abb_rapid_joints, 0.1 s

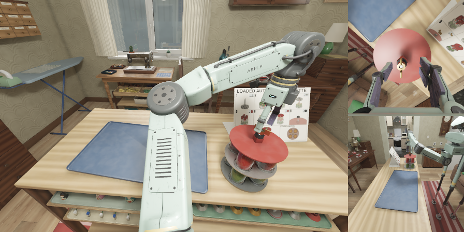R joints -13 112 72 84 -112 -109 56, 654 -282 265, 0 0 -100, 71 -70 0, 65. Torso joints 618. Base. Camera 244 6 566, 82 6 -57, 7 -100 0
MoveAbsJ [-13.0,112.3,72.2,84.2,-111.6,-108.7,56.5], vmax, fine, tool0;
g_MoveTo 65.5;
Set_torso [618.2];
Set_base [0.0,0.0,0.0];

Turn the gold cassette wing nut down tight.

MoveAbsJ [-11.9,112.9,74.1,79.7,-110.9,-108.6,58.4], vmax, fine, tool0;
Set_torso [616.0];
Set_base [0.2,-0.2,0.0];
